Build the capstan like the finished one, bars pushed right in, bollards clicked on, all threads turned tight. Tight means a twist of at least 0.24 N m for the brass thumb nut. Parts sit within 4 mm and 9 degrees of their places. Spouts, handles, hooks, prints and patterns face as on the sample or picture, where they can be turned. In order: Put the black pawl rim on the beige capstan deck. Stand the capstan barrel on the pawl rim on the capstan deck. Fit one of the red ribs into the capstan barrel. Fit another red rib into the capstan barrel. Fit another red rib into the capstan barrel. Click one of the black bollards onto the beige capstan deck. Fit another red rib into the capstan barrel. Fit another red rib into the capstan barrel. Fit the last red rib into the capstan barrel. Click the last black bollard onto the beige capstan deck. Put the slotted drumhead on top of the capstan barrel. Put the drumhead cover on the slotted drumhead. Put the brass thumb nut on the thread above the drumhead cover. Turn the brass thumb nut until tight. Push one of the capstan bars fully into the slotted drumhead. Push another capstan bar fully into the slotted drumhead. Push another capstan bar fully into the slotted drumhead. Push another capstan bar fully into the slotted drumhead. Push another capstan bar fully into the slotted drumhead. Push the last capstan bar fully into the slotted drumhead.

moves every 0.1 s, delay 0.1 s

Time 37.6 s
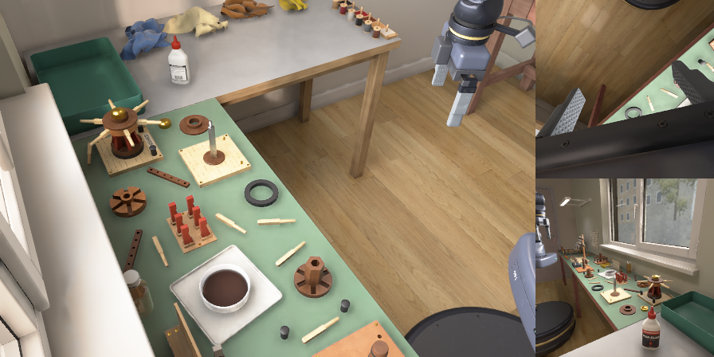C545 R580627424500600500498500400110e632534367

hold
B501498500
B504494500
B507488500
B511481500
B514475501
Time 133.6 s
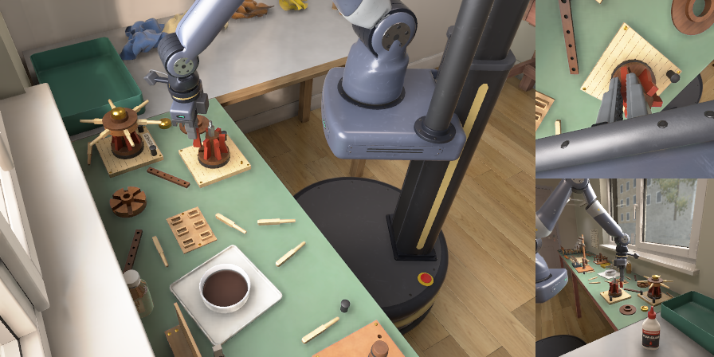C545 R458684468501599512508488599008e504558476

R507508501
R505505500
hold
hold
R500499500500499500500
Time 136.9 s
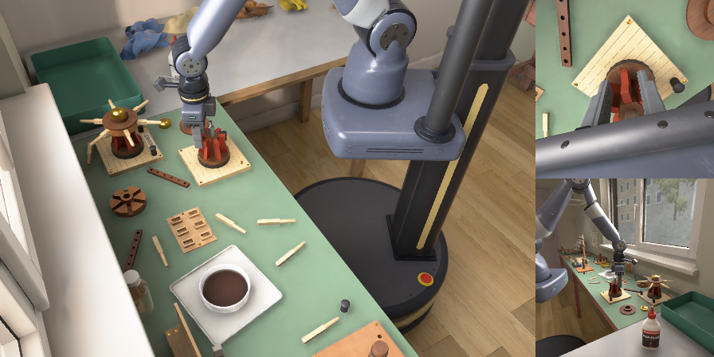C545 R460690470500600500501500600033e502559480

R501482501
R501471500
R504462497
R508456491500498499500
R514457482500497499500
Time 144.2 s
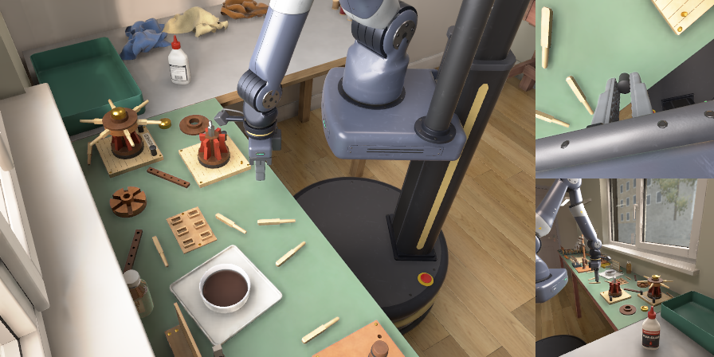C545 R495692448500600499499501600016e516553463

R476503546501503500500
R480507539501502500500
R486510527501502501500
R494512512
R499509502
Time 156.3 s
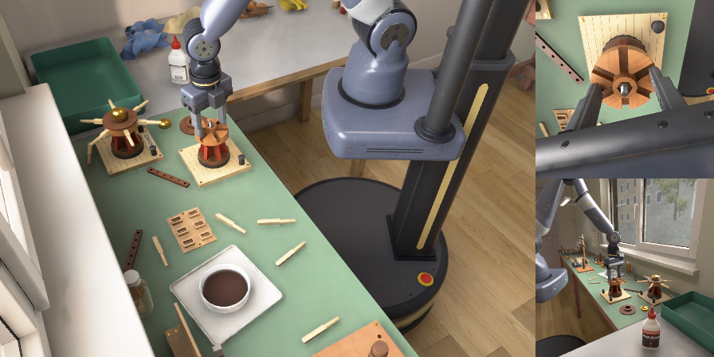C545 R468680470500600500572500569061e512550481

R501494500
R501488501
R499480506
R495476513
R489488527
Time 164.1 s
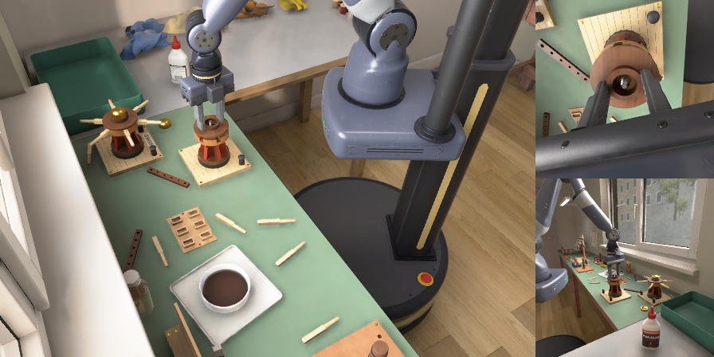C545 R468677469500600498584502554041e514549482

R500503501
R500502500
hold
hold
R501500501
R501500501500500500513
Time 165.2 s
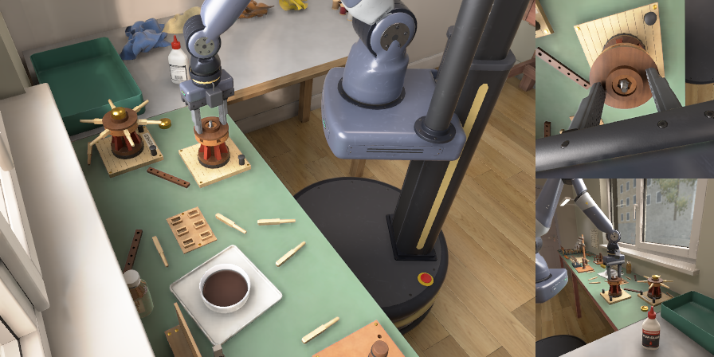C545 R468678469500600500584500554054e513549481

R498484503
R493476508
R487481516499502500500
R478496524498505500500
R475508526498509498500
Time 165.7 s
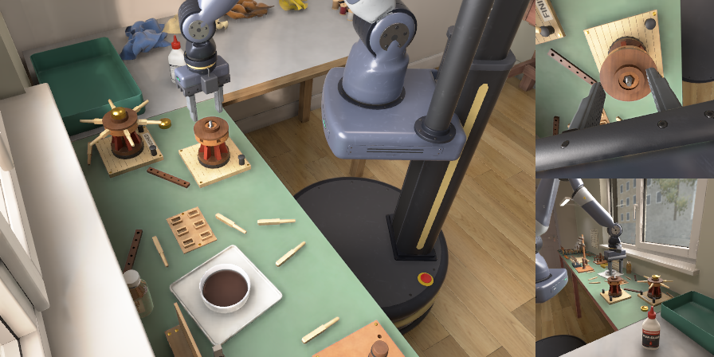C545 R463670474500600499586501552054e515548486

R479511522497514498500
R483511518495517498500
R484511517495517499500
R484512517495518499500
R484512516495518499500
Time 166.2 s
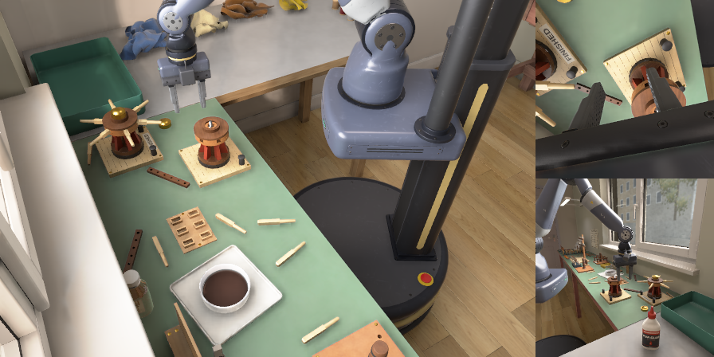C545 R452677484502600491596500526054e505555493

R484513516495518500500
R484513515494518500500
R483513516494518500500
R484513515495517501500
R484514515495517501500
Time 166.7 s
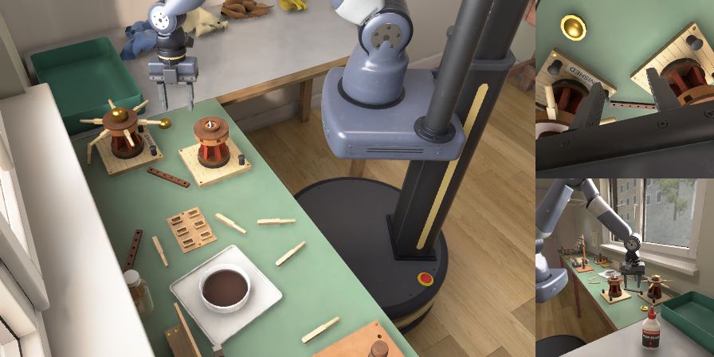C545 R442684493499598480600500492054e497563501

R483515517495517501500
R482517518496513501500
R481520520
R483519518
R489514511
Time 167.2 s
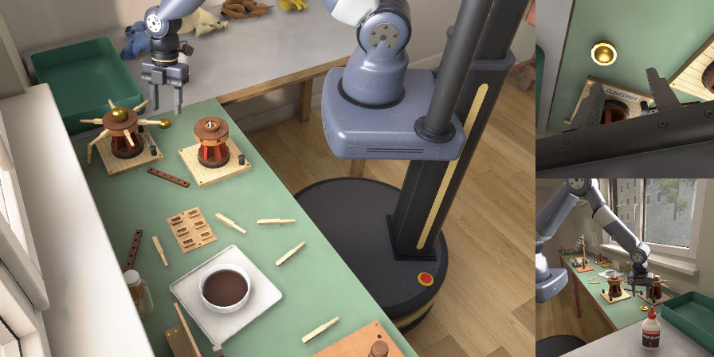C545 R433693501493596475596499471054e491571507

R495508506
hold
hold
hold
hold
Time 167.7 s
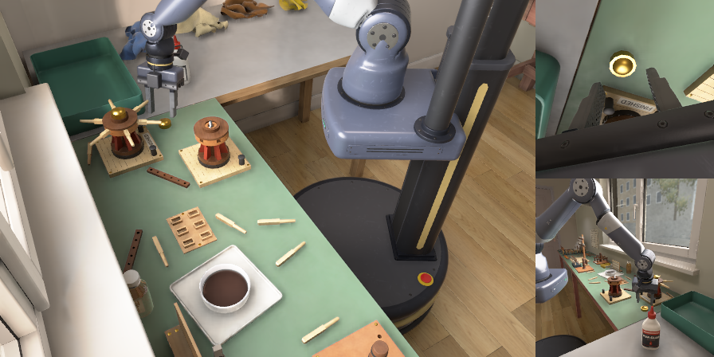C545 R430697504493596475596500471054e488576509

R501504499
R501510499
R501515500
R501517500
R501513500
R501509500
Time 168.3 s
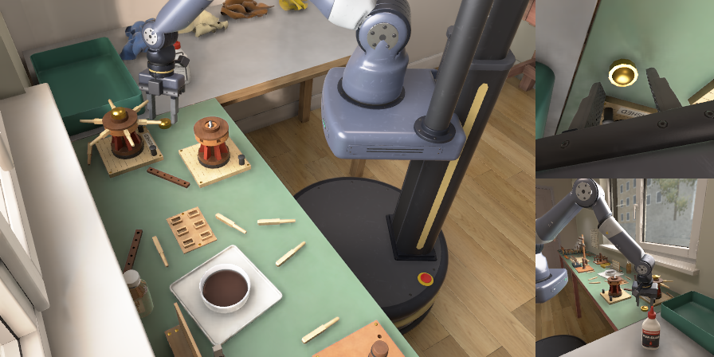C545 R430704504493597475596499471054e485581509

hold
hold
R501499500
hold
R501500500500500500460
R501499500500500500460
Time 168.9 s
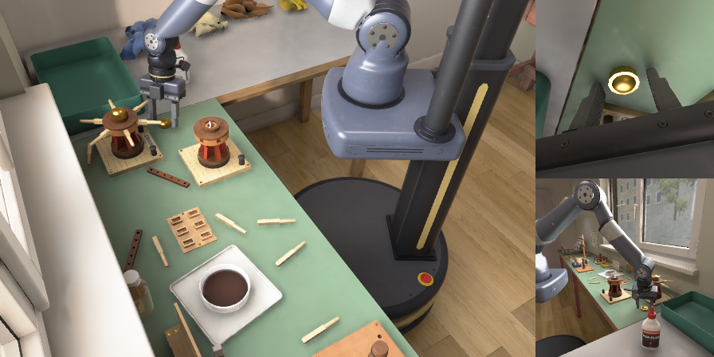C545 R430706504493597475596499471053e485582509

R501499500500500501460
R501499500500500501460
R501499501500500500465
hold
R501498500
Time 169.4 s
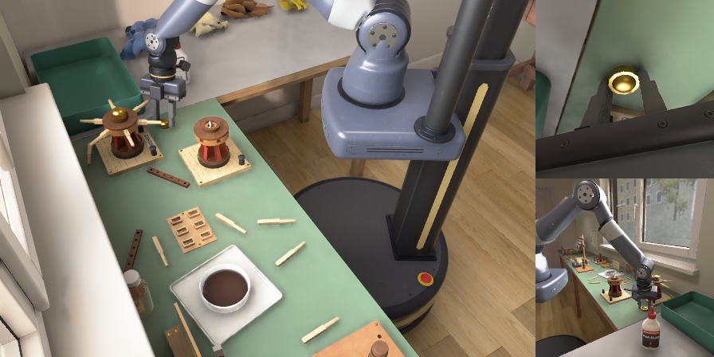C545 R430706504493596475596500471035e485582509

R501494500
R502487499500499500500
R507478494500494500500
R513469488500488500500
R521464480500484500500
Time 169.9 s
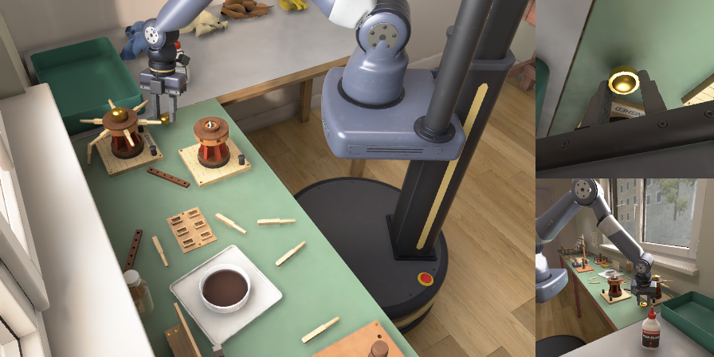C545 R433697502495597474598500480035e489575508

R527464474500483500500
R531466470500482500500
R532467469500481500500
R534469468500481499500
R534472468500481499500
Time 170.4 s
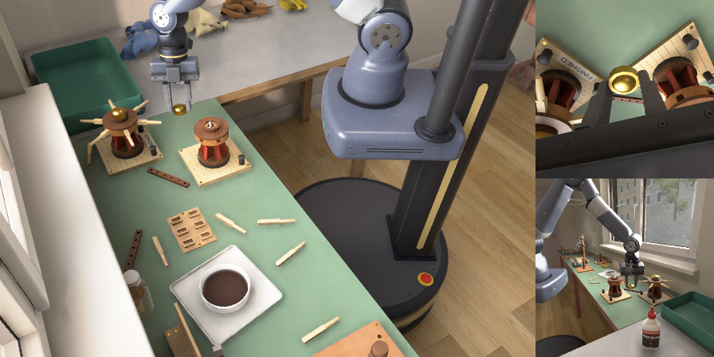C545 R447681488502597474599500511035e499561500

R535474467499481499500
R534477468499482500500
R532483470500484500500
R527491474500487500500
R516501485499492499500
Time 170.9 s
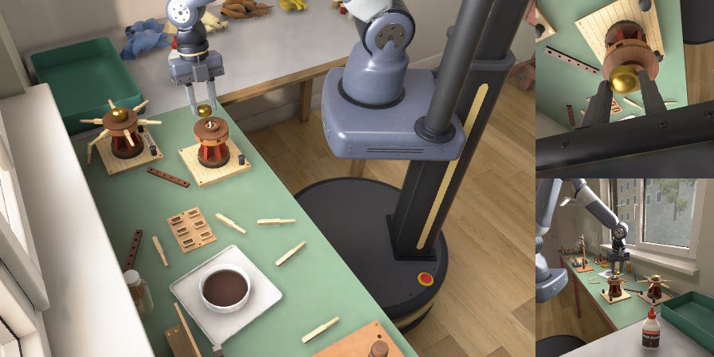C545 R467669470511597477590500544035e514548489

R507508495499496499500
R501507500
hold
hold
hold
R500501501
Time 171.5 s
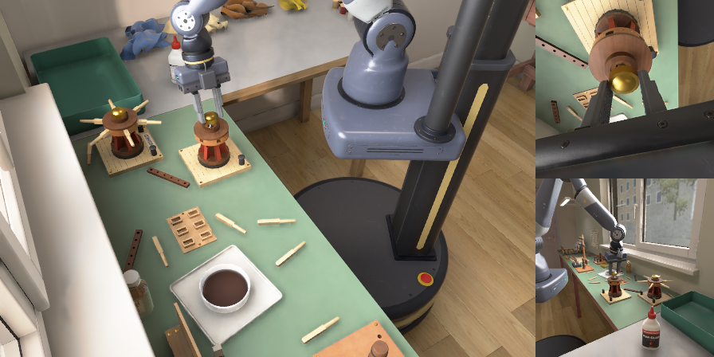C545 R468672468513596477588499547035e513549488

R500503501
R500504501
R500503501
R501503500
R501502500
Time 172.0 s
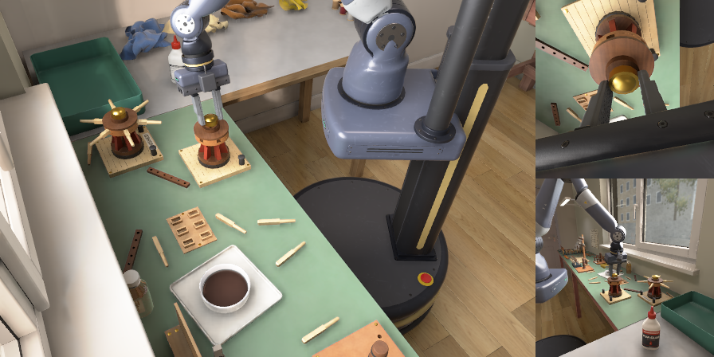C545 R468674469513596477588500547035e511550488

R501502500
R501501501
hold
hold
R501502500500500500512
hold
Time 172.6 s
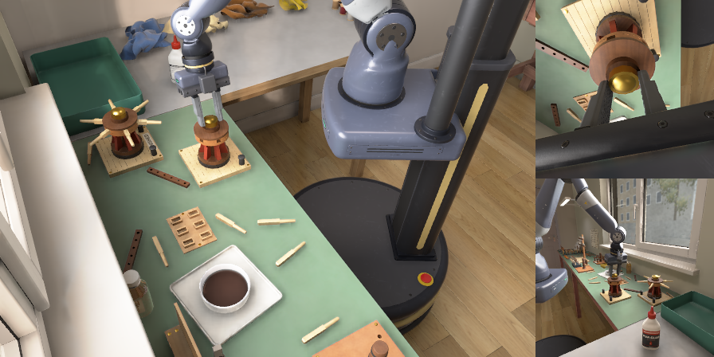C545 R468674469513596477588500547035e511550488

hold
R501499501
R501499501501500501500
R501499501503500501500
R500500501505500503500
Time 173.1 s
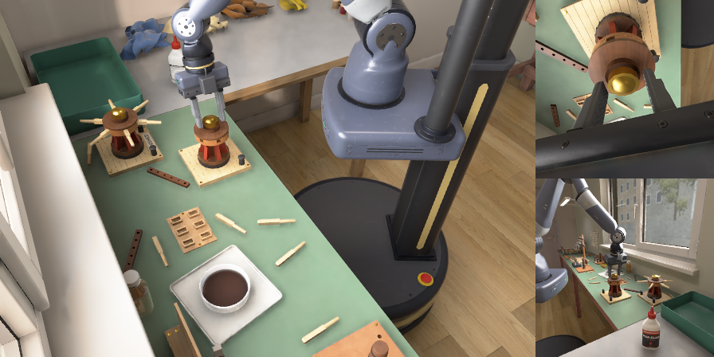C545 R468675469512597478588500547047e511550487

R500500501508500505500
R500500502511500506500
R500500502512500506500
R500500502510500505500
R500499501507500504500
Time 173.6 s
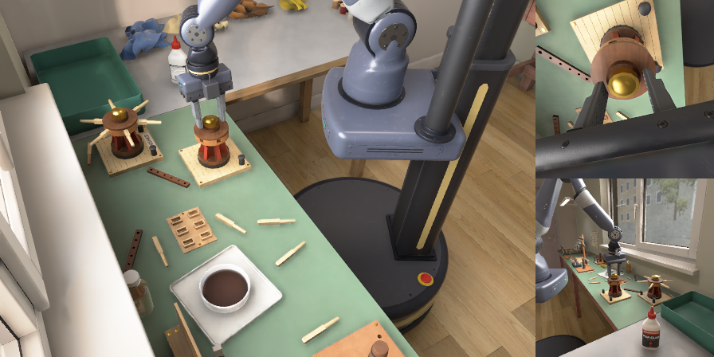C545 R468675469503600495588500547047e515548483

R500499501503489503500
R501500501501469501500
R501500501500455500500
R500499500500452500500
R500499500500452500500
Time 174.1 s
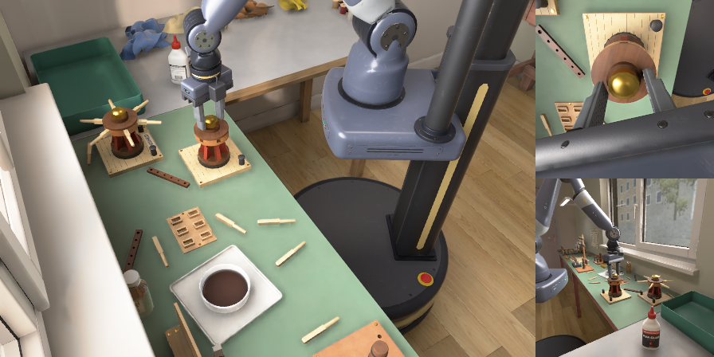C545 R468675469500600499556500583047e515548482

R501500500500450500500
R501500501500462500500
R501499501500482500500
hold
hold
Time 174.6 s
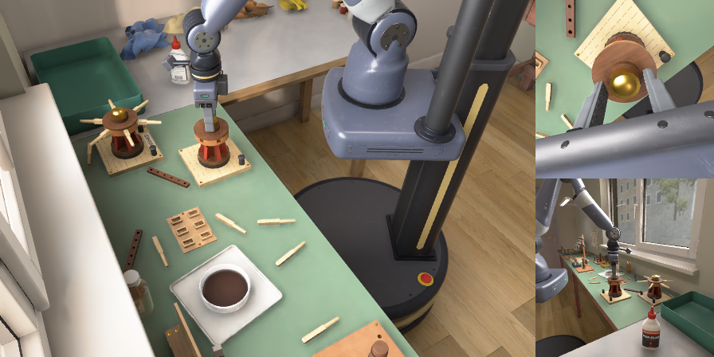C545 R468675469500600500496500600047e515548482

hold
R501500501500506500460
R501500501500515500460
R500500500500531500460
R500499501500546500465
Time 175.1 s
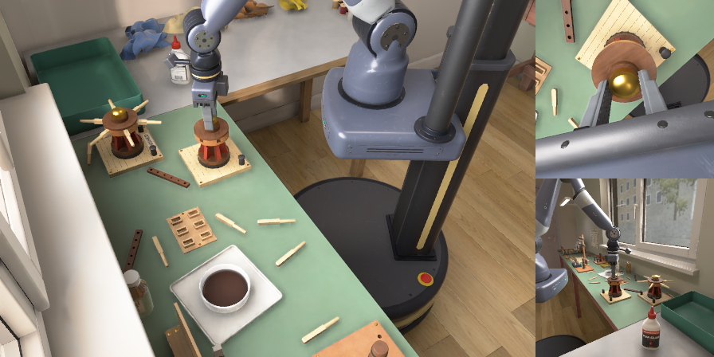C545 R468675469500600500521500598035e515548482

R500499501500554500500
R500499501500554500500
R501499501500555500500
R501499501500556500500
R501499501500555500500
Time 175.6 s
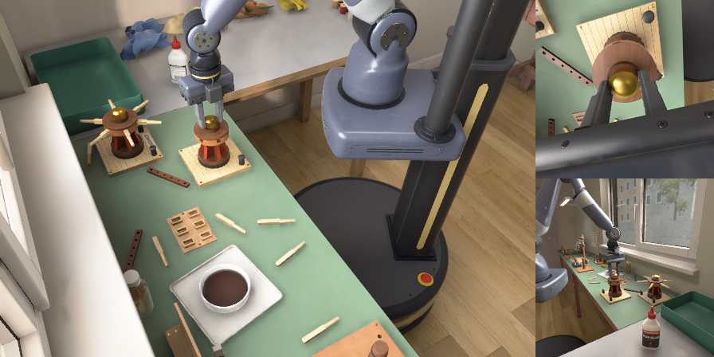C545 R468675469500600500590500543035e515548482

R501499502500555500500
R501499502500555500500
R502499502500554500500
R502499502500554500500
R502499502500555500500
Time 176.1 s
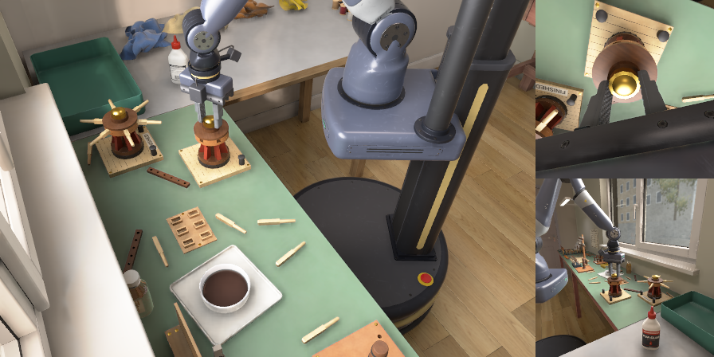C545 R467675469500600500578500437035e515548482

R502499501500555500500
R502499501500555500500
R502499501500555500500
R503499501500556500500
R503499501500555500500
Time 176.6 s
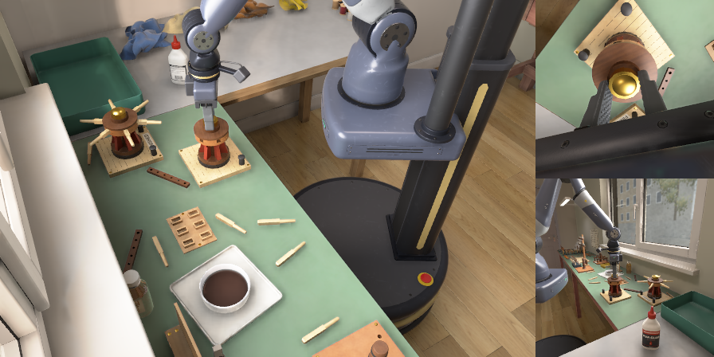C545 R467675469500600500485500401035e515548482

R503499501500554500500
R503499500500555500500
R502499500500555500500
R502499500499555500500
R502499500499554500500
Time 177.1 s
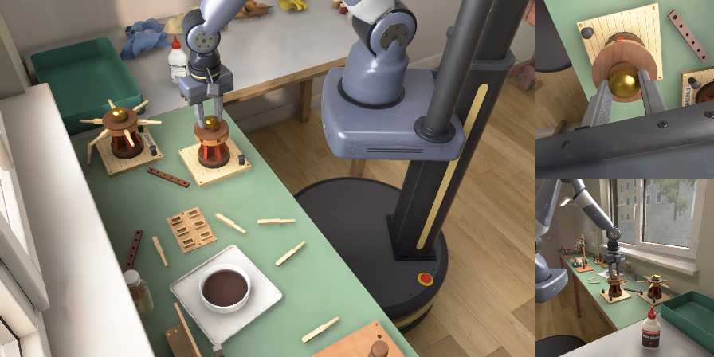C545 R467675470500600500412500452035e515548482

R502499500500554500500
R502499500500555500500
R502499499499555500500
R501498499500555500500
R501498500500555500500
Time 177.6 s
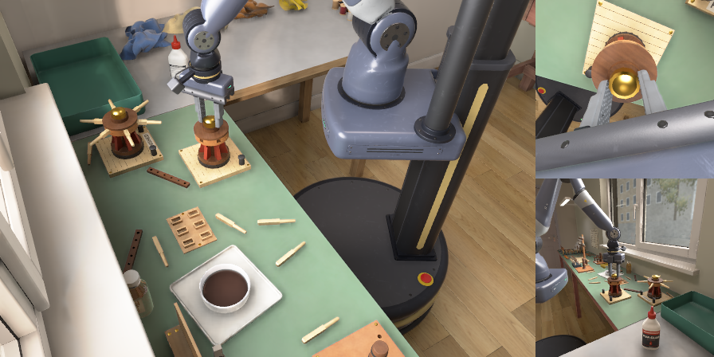C545 R468676470500600500419500559035e515548482

R501498500500551500500
R501498500500533500500
hold
hold
hold
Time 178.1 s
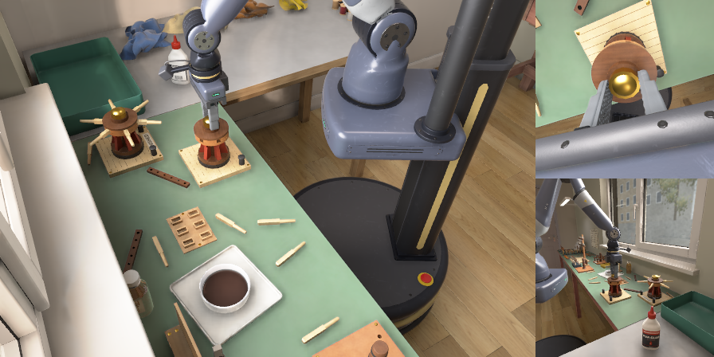C545 R468676470500600500457500590035e515548482

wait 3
R501497500
hold
hold
R501497500500495500510
R501497501500486500500
R501497500500469500500
R501499501500453500500
R500500501500447500500
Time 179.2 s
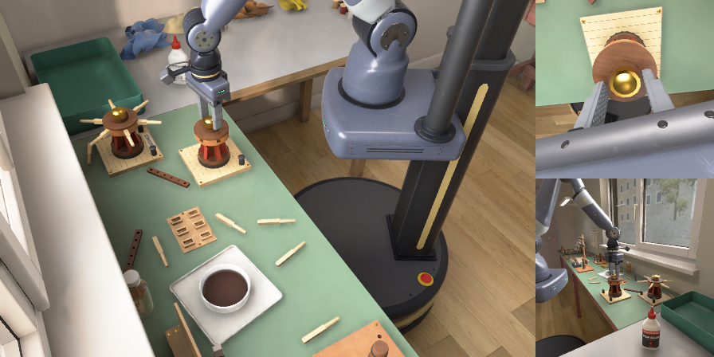C545 R468675469500600500429500571045e516548482

R500500501500445500500
R501500500500445500500
R501499500499446500500
R501499501499445500500
R500499501500445500500
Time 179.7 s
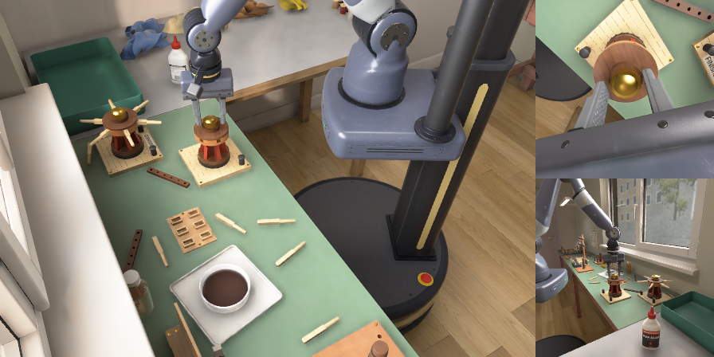C545 R468675469500600499406500467045e516548482

R501500501500445500500
R501500500500446500500
R501500501500446500500
R500499500500445500500
R500499501500446500500
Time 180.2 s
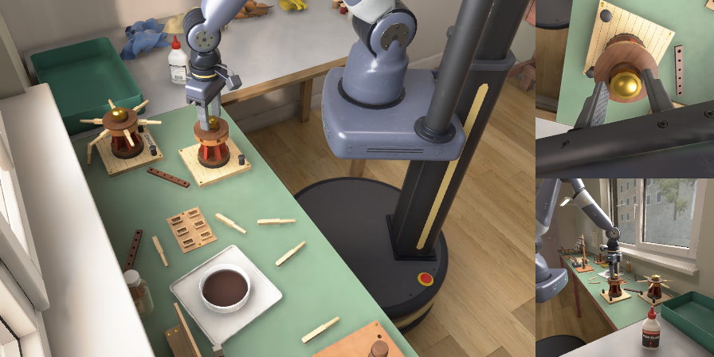C545 R468675470500600500470500405045e516548482

R501499501500445500500
R501500501500446500500
R501500500500445500500
R500499500500444500500
R500499500500446500500
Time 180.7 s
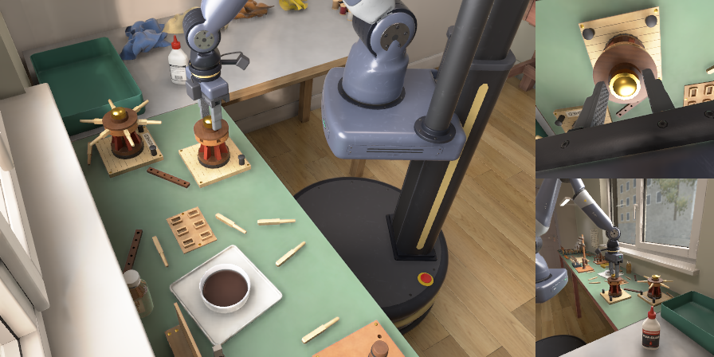C545 R468675469500600500574500433045e515548482

R501499501500446501500
R501500501500445500500
R501500501500445500500
R500500500500446500500
R500499500500446500500
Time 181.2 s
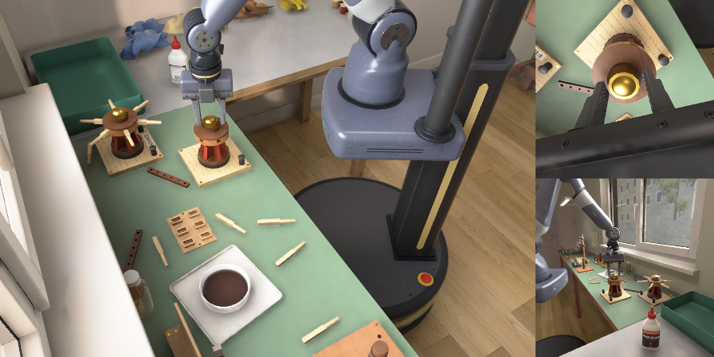C545 R468675470500600500596500527045e516548482

R500499500500445500500
R501499501500445500500
R501499501500445500500
R501500501500445500500
R501500501500449500500
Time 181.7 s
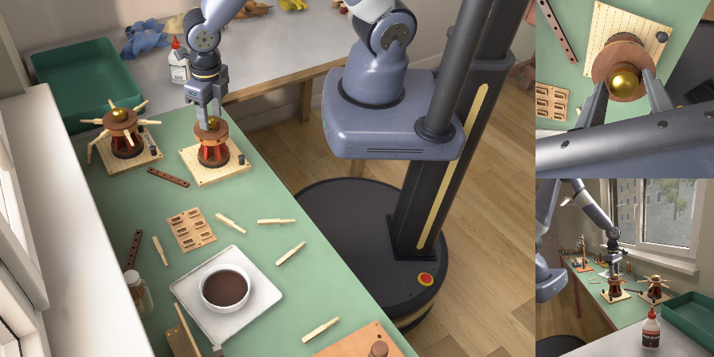C545 R468675470500600500535500594045e516548482

R501499500499468500500
R500499500
hold
hold
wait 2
R501500501
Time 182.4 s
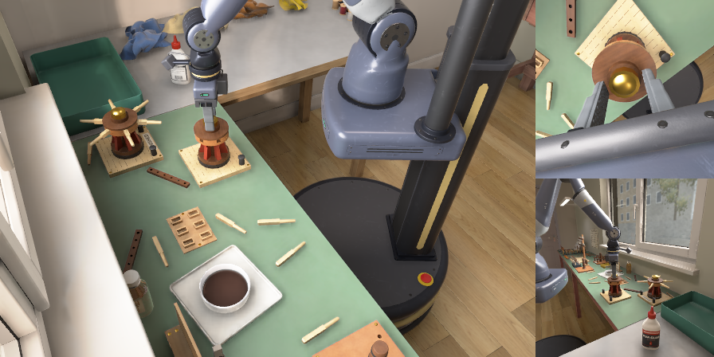C545 R468675469500600499497501600045e515548482

R501501501
hold
hold
hold
R500499500500506500460
R500499500500514500460
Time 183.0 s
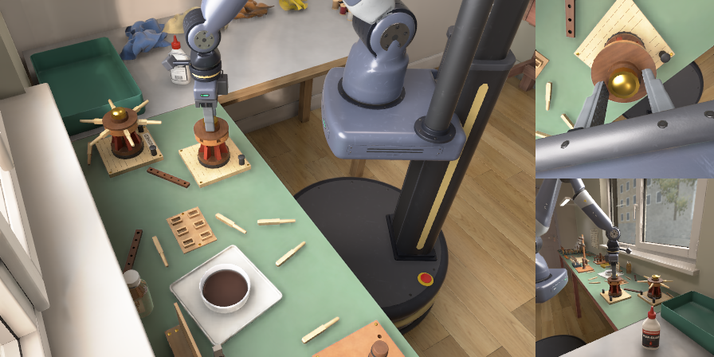C545 R468675470500600499499501600045e515548482

R501500501500530500460
R501500501500546500500
R501500501500554500500
R501500501500555500500
R501500501500556500500
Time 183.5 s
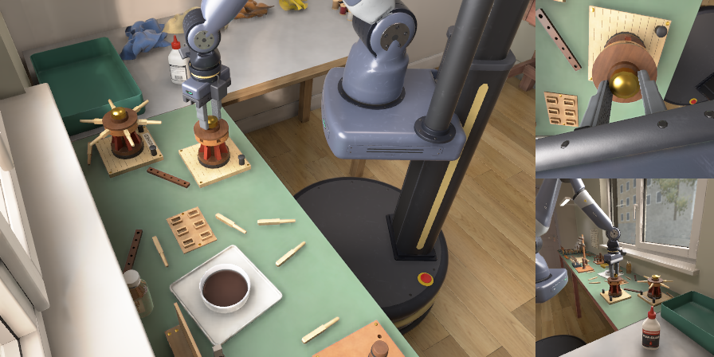C545 R468675469500600499573501568035e515548482

R501500501500555500500
R501500501500554500500
R501500501500554500500
R501500501500554500500
R502500501500556500500
